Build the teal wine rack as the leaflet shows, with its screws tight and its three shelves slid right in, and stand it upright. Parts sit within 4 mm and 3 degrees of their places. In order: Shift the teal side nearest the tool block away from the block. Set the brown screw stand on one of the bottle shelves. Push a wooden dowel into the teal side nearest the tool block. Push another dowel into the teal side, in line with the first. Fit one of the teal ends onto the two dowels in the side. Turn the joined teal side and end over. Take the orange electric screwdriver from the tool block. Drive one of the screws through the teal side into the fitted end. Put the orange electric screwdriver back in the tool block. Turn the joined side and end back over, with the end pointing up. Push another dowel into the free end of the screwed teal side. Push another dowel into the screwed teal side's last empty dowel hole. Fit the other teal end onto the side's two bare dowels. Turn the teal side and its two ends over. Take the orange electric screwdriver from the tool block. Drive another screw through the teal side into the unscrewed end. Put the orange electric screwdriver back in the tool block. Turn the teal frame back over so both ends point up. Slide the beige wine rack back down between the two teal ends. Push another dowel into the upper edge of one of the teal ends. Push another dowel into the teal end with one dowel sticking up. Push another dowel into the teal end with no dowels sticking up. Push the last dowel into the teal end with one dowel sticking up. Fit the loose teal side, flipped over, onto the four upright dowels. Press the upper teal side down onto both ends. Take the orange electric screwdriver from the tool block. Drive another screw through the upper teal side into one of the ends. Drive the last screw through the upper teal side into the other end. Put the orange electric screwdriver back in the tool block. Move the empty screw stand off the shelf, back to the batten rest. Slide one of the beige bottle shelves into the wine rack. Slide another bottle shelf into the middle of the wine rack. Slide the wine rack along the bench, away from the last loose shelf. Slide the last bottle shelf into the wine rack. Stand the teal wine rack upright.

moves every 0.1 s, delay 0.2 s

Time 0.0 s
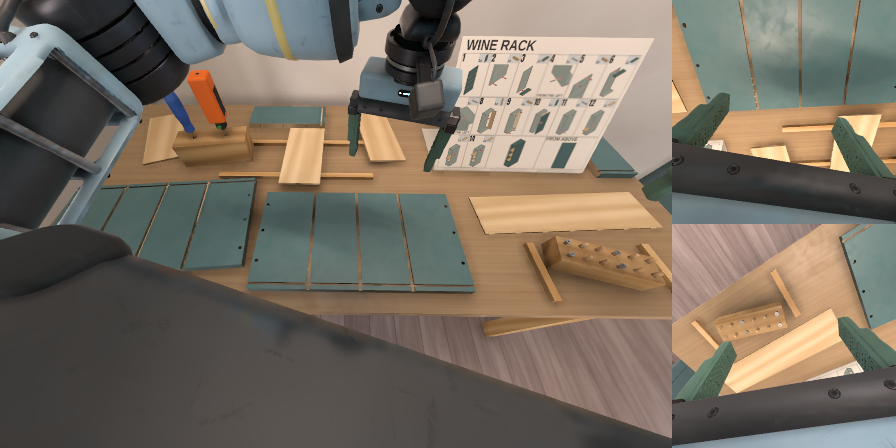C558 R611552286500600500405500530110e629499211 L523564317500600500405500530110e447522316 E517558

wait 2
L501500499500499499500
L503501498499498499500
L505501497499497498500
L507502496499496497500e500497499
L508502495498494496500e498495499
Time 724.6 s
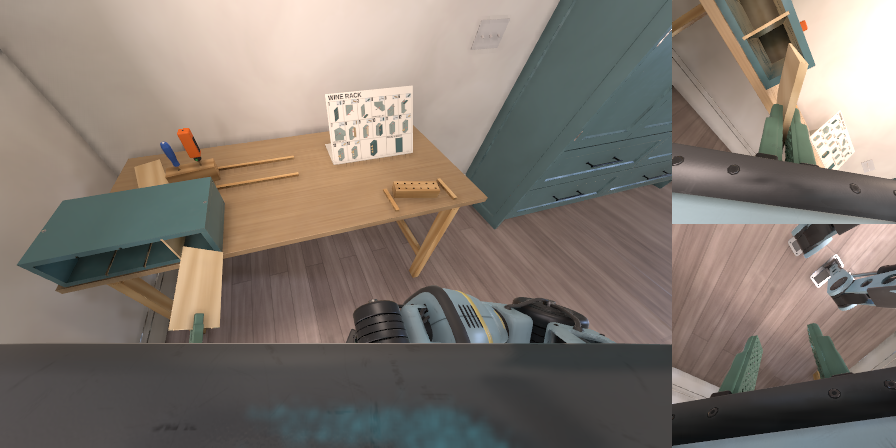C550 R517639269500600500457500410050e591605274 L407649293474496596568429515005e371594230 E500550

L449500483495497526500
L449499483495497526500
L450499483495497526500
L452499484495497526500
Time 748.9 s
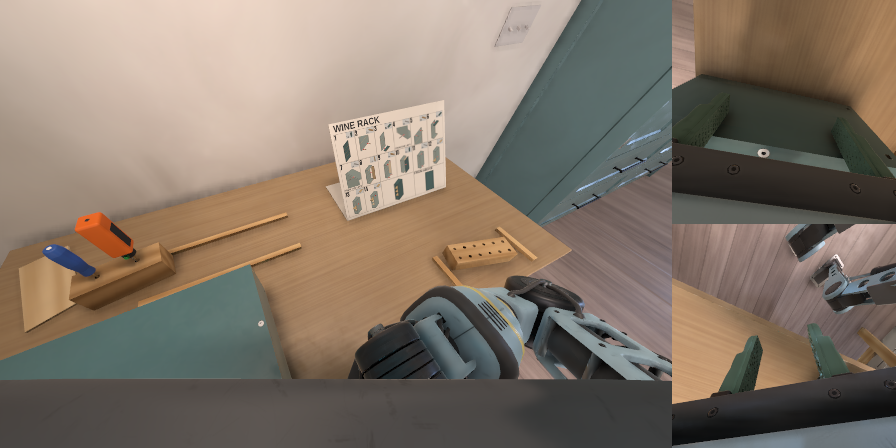C550 R517620255500600500457500410050e584595279 L363619232500600500456500590110e373517171 E500550

hold
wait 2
L500499501500500500482
L496499501500500500460
L489497500
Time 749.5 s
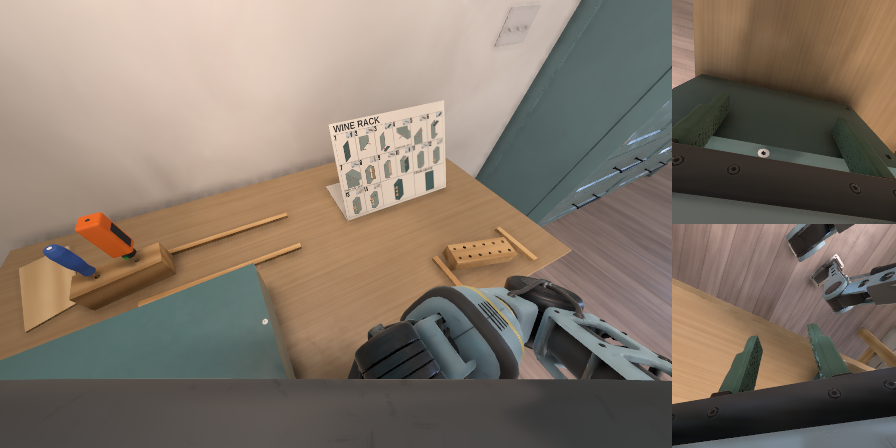C550 R517620255500600500457500410050e584595279 L364619232500600500456500590109e373517171 E500550

L482497499500500500462
L478496498
L478496499e499504499
L479496501500495500500
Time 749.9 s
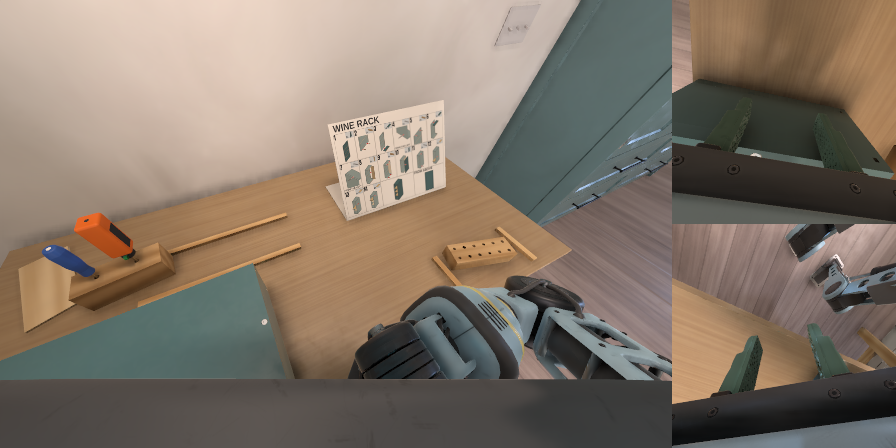C550 R517620255500600500457500410050e584595279 L358618232500600500456500590052e373517171 E500550

L481498504502489500500
L483499508503482499500
L485500511504477499500
L486500513504474499500
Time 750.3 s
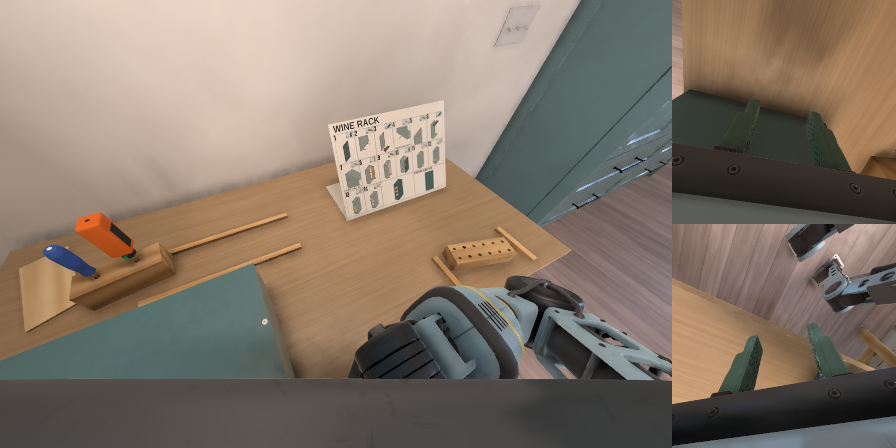C550 R517620255500600500457500410050e584595279 L349617233501600502447499585050e372519172 E500550

L486500513504473499500e496507502
L486500513505473499500
L486500513505473499500
L486500513504473499500
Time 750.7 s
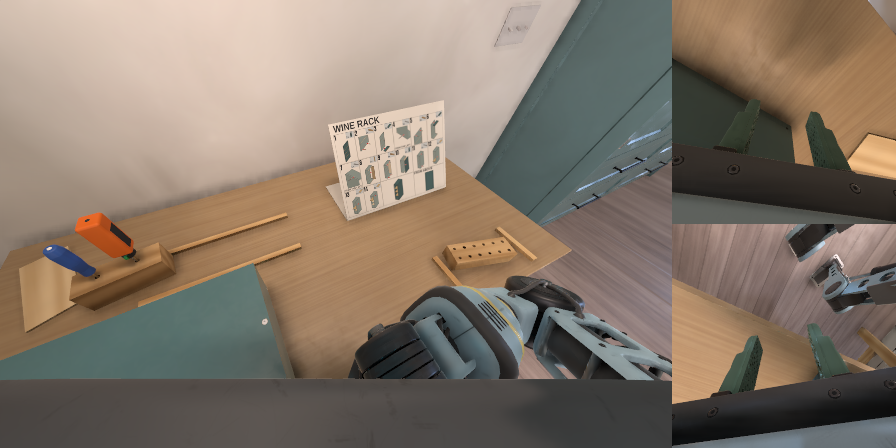C550 R517620255500600500457500410050e584595279 L343617238501600508419496558050e370522174 E500550

L485499513504474499500
L485499513505474499500
L485500513505473500500
L486500512504473499500e495504506
